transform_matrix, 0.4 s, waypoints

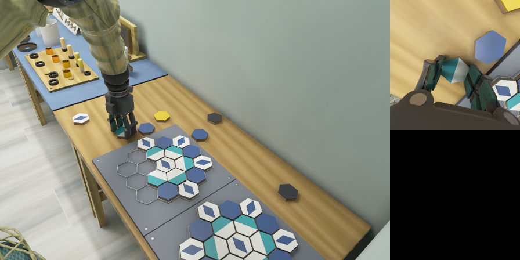R 675 -98 825, 0 0 -100, 24 -97 0, 55. Base. Camera 304 -825 1488, 55 54 -64, 74 -67 6
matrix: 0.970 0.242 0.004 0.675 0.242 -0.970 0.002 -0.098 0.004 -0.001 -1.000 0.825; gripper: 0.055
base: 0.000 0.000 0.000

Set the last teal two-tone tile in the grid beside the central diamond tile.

matrix: 0.945 0.327 0.003 0.671 0.327 -0.945 0.002 -0.117 0.003 -0.001 -1.000 0.855; gripper: 0.053
